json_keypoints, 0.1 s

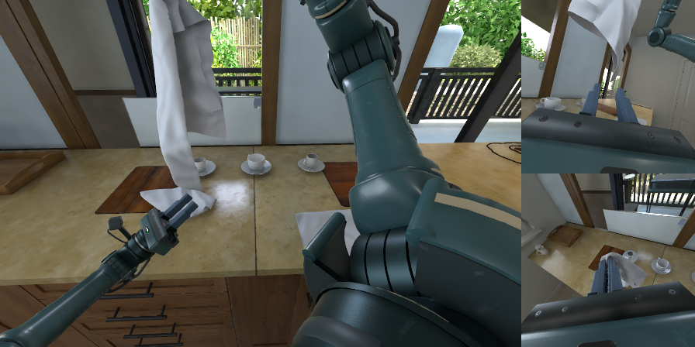R 474 -263 604, 86 -12 -50, -14 -99 0, 4. L 480 -221 186, -15 -88 45, -98 17 2, 29. Head -47 34. Camera 90 -65 528, 56 -61 -55, -73 -68 0
{"right": {"points": [370.5, -248.4, 664.0, 475.2, -251.5, 604.3, 471.9, -275.0, 604.4]}, "left": {"points": [497.7, -115.6, 131.1, 456.1, -216.9, 185.9, 504.0, -225.3, 185.1]}, "head": [-0.825, 0.587]}

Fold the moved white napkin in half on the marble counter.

{"right": {"points": [370.5, -248.3, 663.8, 475.4, -250.6, 604.1, 471.8, -275.6, 604.2]}, "left": {"points": [491.6, -132.9, 145.1, 450.0, -234.2, 199.9, 497.9, -242.6, 199.1]}}
